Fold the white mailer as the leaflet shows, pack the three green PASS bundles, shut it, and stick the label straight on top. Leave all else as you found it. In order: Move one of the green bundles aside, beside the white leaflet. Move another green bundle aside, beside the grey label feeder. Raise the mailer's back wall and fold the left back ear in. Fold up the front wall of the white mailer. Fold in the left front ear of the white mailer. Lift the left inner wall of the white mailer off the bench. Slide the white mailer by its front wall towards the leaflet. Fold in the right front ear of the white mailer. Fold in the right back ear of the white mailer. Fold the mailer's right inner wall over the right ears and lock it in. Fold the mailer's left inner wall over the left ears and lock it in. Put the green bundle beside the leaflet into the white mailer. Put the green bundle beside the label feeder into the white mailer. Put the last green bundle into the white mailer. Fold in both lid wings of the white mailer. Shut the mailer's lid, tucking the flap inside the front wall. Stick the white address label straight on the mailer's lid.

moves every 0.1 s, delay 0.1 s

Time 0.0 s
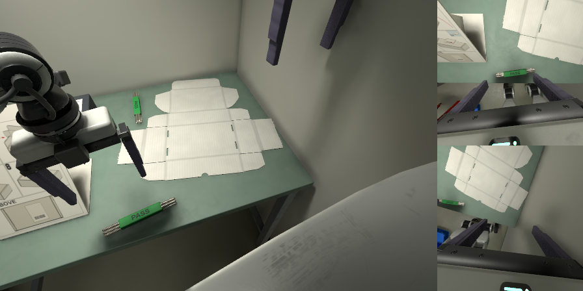C551 R541553354500600500589500546128e519473283 L443599305500600500589500546128e392547252 E473551

hold
R500497500 L500497500
R500490500e500491500 L500490500e500491500
R500483500e500482500 L500483500e500483500
R500481500e500479500 L500481500e500480500
R500485500e500483501 L500485500e500484500
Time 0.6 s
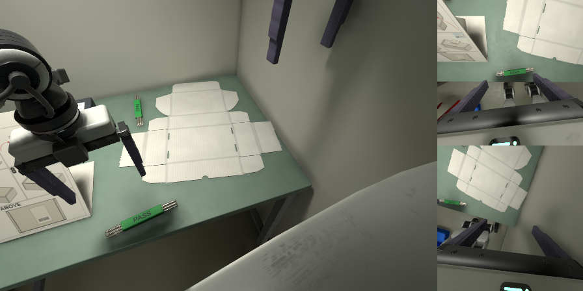C550 R541552354500600500589500546128e519474283 L443598305500600500589500546128e392548252 E473551

R500492500e500491501 L500493500e500491500
hold
L500500500
hold
hold
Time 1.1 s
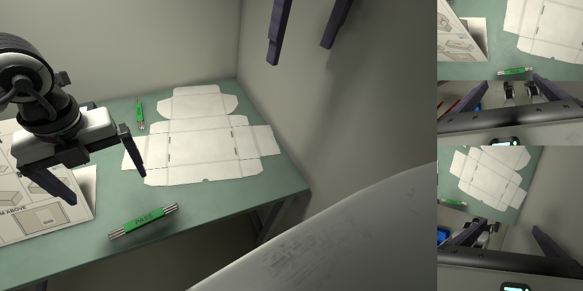C551 R541553354500600500589500546128e519473283 L443599305500600500589500546128e392547252 E473551

L520507487493492492486e501500501
L541514474485485483471e503509501
L548513470481482481500
L547507471480482482460
L545502472479483484460
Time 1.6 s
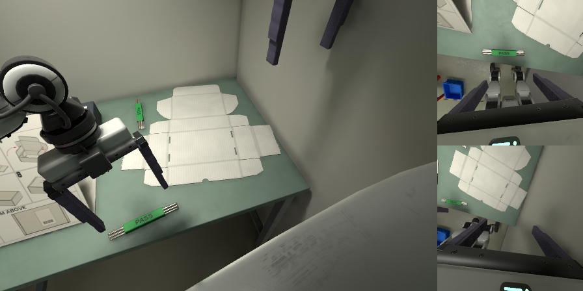C551 R541552354500600500589500546128e519473283 L460604295525595481575494565123e394551252 E473551

L543497474478483485460
L541492476477483486481
L539487478476484487468
L537483480474485488500
L534481482474486489500
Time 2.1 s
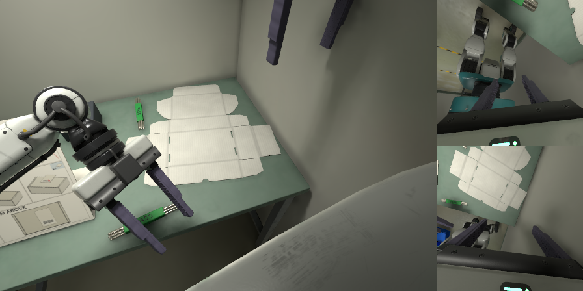C550 R541552354500600500589500546128e519473283 L485599280560566455549515586056e399565251 E473551

L531478486473487491500
L529475489472488492500
L526474493472488492500
L523473495471489493500
L520472498470491494500
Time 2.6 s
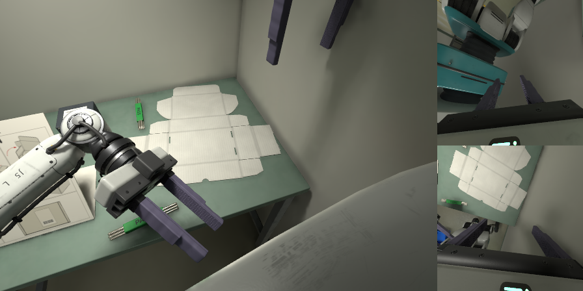C551 R541552354500600500589500546128e519473283 L499586275578532446535550580056e403573250 E473551

L518472502470492494500
L516472506470493494500
L513473509469494495500
L511474512469495496500
L509476515469496496500e505507497
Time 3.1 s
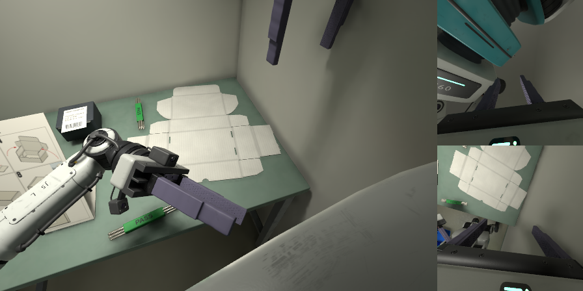C551 R541552354500600500589500546128e519473283 L508571277586492450533584543056e408580248 E473551

L507478518469497496500
L506480520469498496500
L504483523469498496500
L503486525469499497500
L502490528468500497500
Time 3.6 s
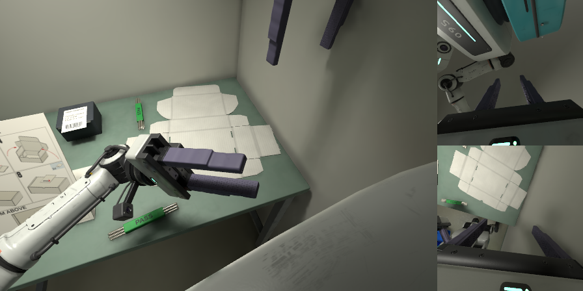C551 R541553354500600500589500546128e519473283 L511560289587461469538592490056e411584247 E473551

L502493530468500497500
L501497531469500497500
L500501532469500496500
L499504535469500497500
L499506538469500497500
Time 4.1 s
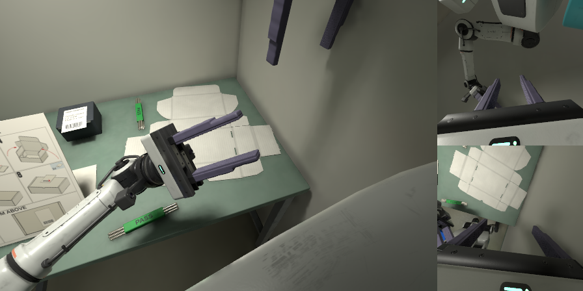C550 R541553354500600500589500546128e519473283 L511558306583445498543567439056e414588245 E473551

L496505541468499497500
L494504544468497497500
L491503546469496497500
L490503543471496496500
L493502526482498497500
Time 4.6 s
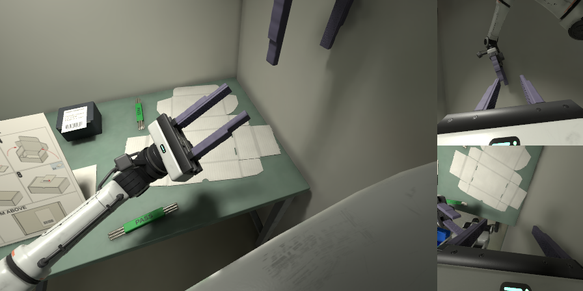C550 R541553354500600500589500546128e519473283 L508561330579449534548518414056e414588245 E473551

hold
hold
hold
L500500500
L499501503498499500500
L494503518487498498500
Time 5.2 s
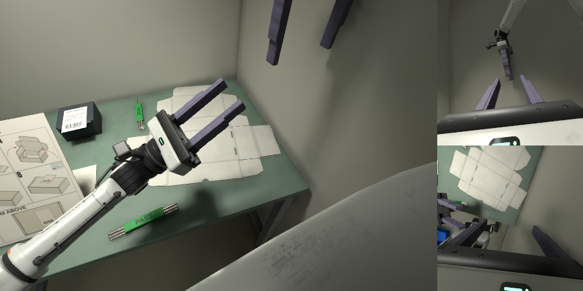C551 R541553354500600500589500546128e519473283 L507561334578451540550508413056e413587245 E473551

L488507534475497495500
L484510538470496493500
L483514535469495492500
L483516531470495492500
L484518528470495492500
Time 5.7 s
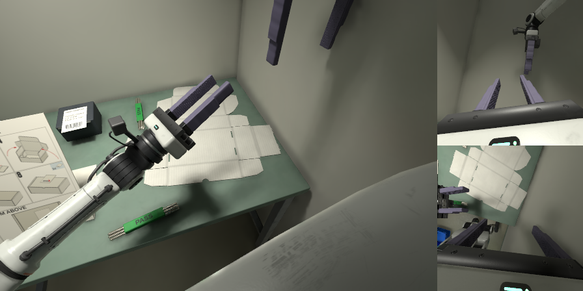C551 R541553354500600500589500546128e519473283 L500566350570466563553467422056e411585245 E473551

L483521524470495491500
L484523518470494491500
L485525513471494491500
L486526509471494491500
L486528504470494491500
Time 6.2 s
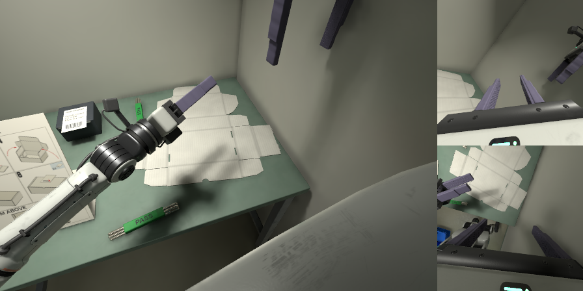C550 R541553354500600500589500546128e519473283 L492577361560497580549422460056e409583246 E473551

L488528499471494490500
L488529494471493491500
L490528489471493491500
L489527485471492492500
L488527481471491493500
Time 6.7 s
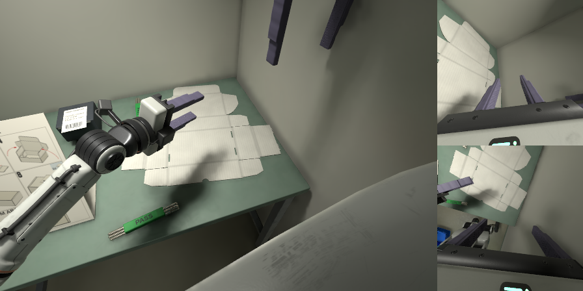C550 R541553354500600500589500546128e519473283 L485593360553532579534407515056e409585245 E473551

L487526477471490493500
L486524474471489494500
L484522471471487496500
L483519469472486497500e496494503
L480517466473484498500e494493503
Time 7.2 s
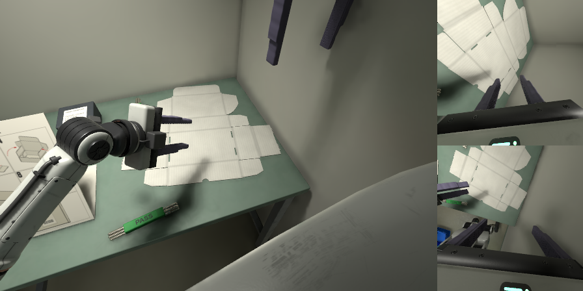C551 R541553354500600500589500546128e519473283 L477607345543569559512431572056e409584245 E473551

L478515463473483500500e495493503
L476512461474482502500e496493503
L474509460475481503500e496493503
L471506458476480505500e495493503
L470504458478480508500
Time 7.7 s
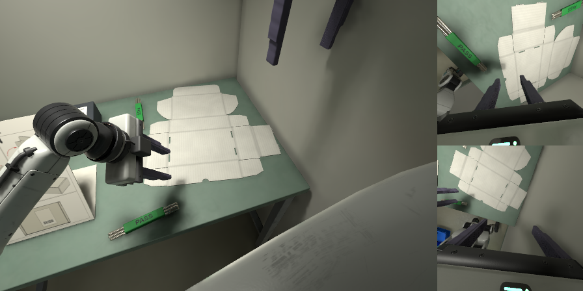C550 R541553354500600500589500546128e519473283 L465614326528590534485469594056e407582246 E473551

L475512465481483509500
L481522472485487510500
L484526475486490510500
L486523477488491508500
L491514486492494505500
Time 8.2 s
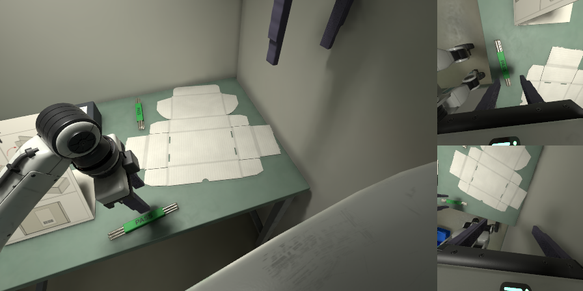C551 R541552354500600500589500546128e519473283 L452622307505600507460496591056e407581246 E473551

L496506494496497503500
L499502499
hold
hold
L500514499500501500500
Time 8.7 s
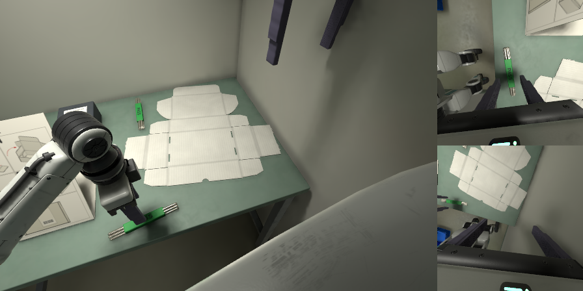C551 R541552354500600500589500546128e519473283 L450626303500600500454500589056e407582246 E473551

L500528499
L499533499
L499530500e499506491
L500526500
L500520500
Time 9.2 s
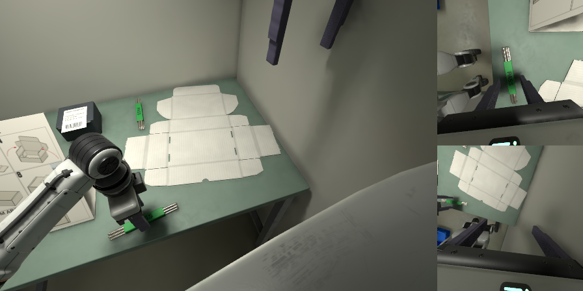C550 R541553354500600500589500546128e519473283 L449640303500600499455500589056e408586242 E473551

L500512500
hold
hold
L500500500501501500460
L500500500500501500460
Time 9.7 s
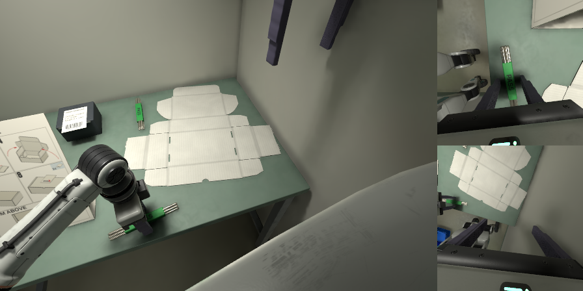C550 R541553354500600500589500546128e519473283 L449645303500600500455500589056e409587241 E473551

L500500500500500500460
hold
hold
L500499500500500500461
hold
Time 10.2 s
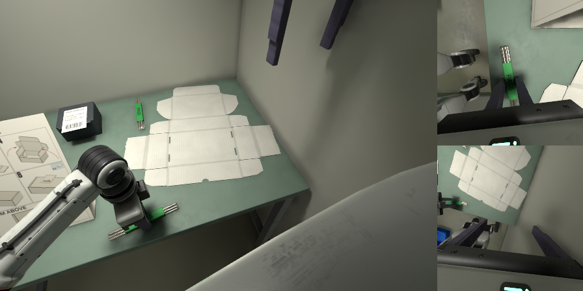C550 R541553354500600500589500546128e519473283 L449645303500600500455500589025e408587241 E473551

hold
hold
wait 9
L497490499
L492483497
L481487494500502500500
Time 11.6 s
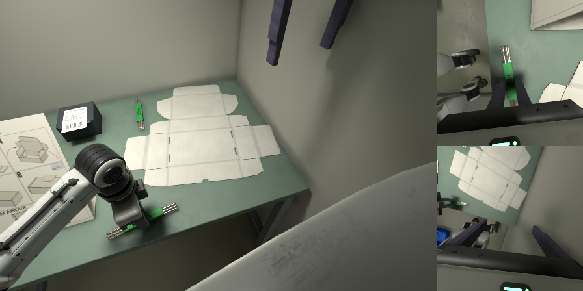C551 R541553354500600500589500546128e519473283 L448642303500600500455500589025e408587241 E473551

L469494489500503500500
L463498487500503500500
L463499487499503500500
L463499487499503500500e478490479
L463499487500504500500e478489478
